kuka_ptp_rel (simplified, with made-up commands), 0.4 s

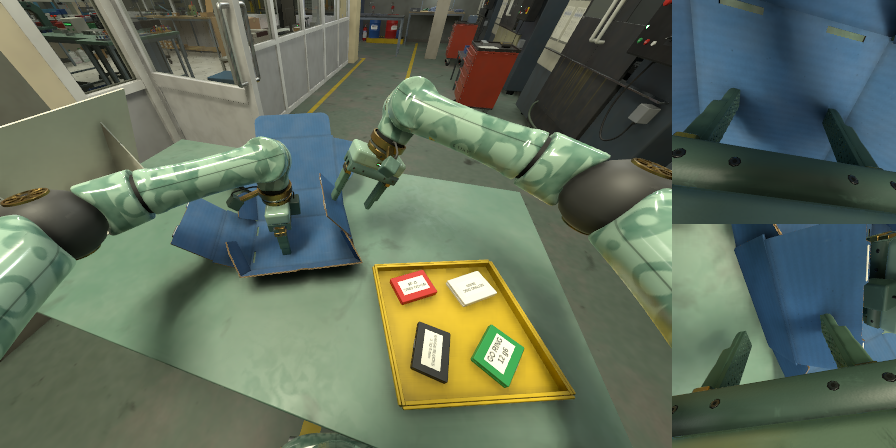R joints 97 22 -79 75 131 -96 73, 576 -38 113, -6 41 -91, -12 90 42, 75. L joints 91 27 -85 85 115 -108 10, 555 124 15, 0 -1 -100, 99 14 0, 90. Torso joints 254. Base. Head 0 46. Camera 181 0 439, 69 0 -72, 0 -100 0

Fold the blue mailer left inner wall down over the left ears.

R: PTP_REL {A1 1.32, A2 6.00, A3 0.53, A4 0.00, A5 3.93, A6 -5.27, A7 -2.68}
L: GRIP(90.3)
